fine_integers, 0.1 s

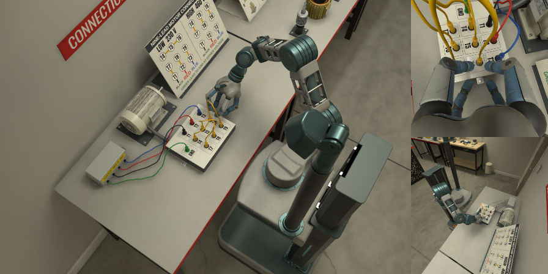R 425 -104 84, 16 57 -80, 58 -71 -40, 46, tips 0 -29 158, 28 0 158, 0 36 159, -36 0 159. Base. Camera -76 613 1539, 29 -36 -89, -83 -55 -5
42479,-10385,8355,-24603,-7253,-4456,4575,0,-2881,15756,2815,0,15764,0,3594,15879,-3613,0,15862,0,0,0

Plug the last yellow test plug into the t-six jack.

41511,-14067,11216,-24806,-8319,-4411,5098,0,-3481,15756,3515,0,15764,0,3694,15779,-3713,0,15762,2,-1,-1
